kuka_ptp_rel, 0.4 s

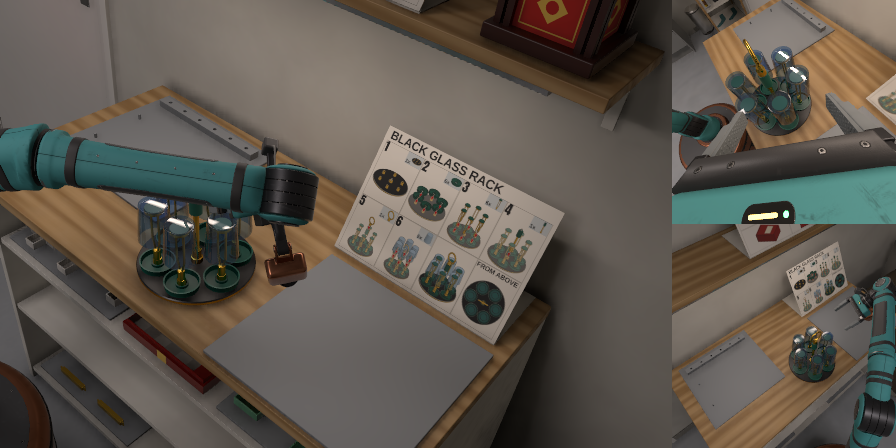R joints 70 16 75 47 113 68, 436 -577 271, 49 61 -62, 78 -62 0, 110. Base. Camera -449 -1083 1064, 73 27 -63, 43 -90 11

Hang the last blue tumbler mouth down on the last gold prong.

END
